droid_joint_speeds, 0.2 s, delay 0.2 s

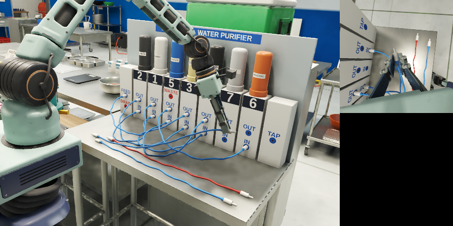R joints -5 38 -37 102 7 28 40, 527 -303 178, 15 -40 -90, -93 -37 1, 13. Torso joints 440. Base. Camera -316 -682 563, 76 55 -36, 60 -80 5

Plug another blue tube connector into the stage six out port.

[0.61, -0.10, 0.61, -0.07, 0.02, -0.12, -0.88, 1.00, 0.000, 0.000, 0.000, 0.00]
